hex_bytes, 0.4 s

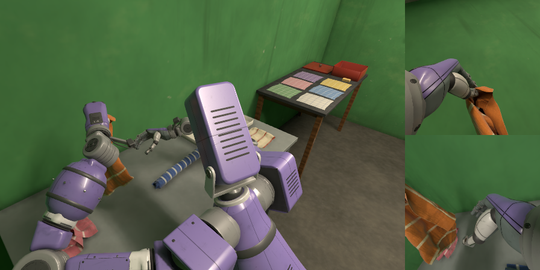R -236 635 830, -55 42 -72, -80 0 60, 63, tips 15 8 125, 21 86 126, 4 86 125, -12 86 122. L -327 412 713, -35 50 79, 21 87 -46, 0, tips 15 -37 126, 21 -49 125, 3 -49 125, -13 -47 122. Base. Camera 1702, 3 56 83, 100 -5 0

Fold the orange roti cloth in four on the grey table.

92B99E8748F28707806568008098007FF7EC8008007ED800800800800800800800800800800FFF800800800800800800800800800800800800800800800
